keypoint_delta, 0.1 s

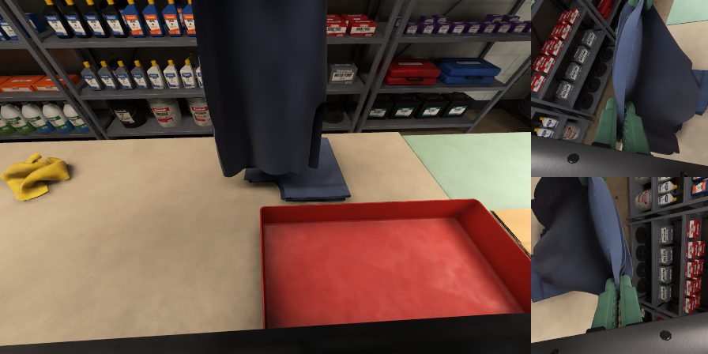R 61 -39 412, -21 76 62, -21 -65 73, 5. L -72 -6 401, 47 59 65, 20 65 -74, 8. Base. Head -3 49. Camera 1338, 0 75 66, 100 0 0

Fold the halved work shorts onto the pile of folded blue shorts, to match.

R499500500500496503502503496 L499500499499496505501502498 B501470500
